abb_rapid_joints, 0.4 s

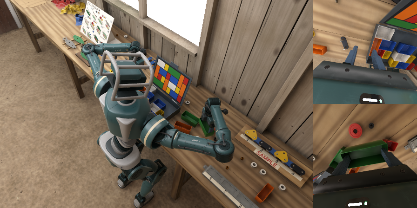R joints 117 67 -116 120 -82 85 -102, 384 -295 128, 0 -1 -100, -48 -88 1, 93. L joints 118 76 -104 124 -77 97 -133, 348 317 179, 1 0 -100, -1 -100 0, 42. Torso joints 381. Base. Camera -382 -656 1274, 44 46 -77, 73 -68 1
T_ROB_R: MoveAbsJ [117.4,67.1,-116.0,119.6,-81.6,84.9,-101.7], vmax, fine, tool0;
T_ROB_R: g_MoveTo 93.4;
T_ROB_L: MoveAbsJ [117.9,76.4,-104.1,124.3,-77.3,96.8,-132.7], vmax, fine, tool0;
T_ROB_L: g_MoveTo 42.3;
Set_torso [381.2];
Set_base [0.0,0.0,0.0];

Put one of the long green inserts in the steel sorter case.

T_ROB_R: MoveAbsJ [114.1,48.4,-111.7,122.8,-78.6,79.5,-104.5], vmax, fine, tool0;
T_ROB_R: g_MoveTo 96.9;
T_ROB_L: MoveAbsJ [117.9,76.3,-104.1,124.2,-77.5,97.1,-132.8], vmax, fine, tool0;
T_ROB_L: g_MoveTo 41.7;
Set_base [0.0,0.1,0.0];
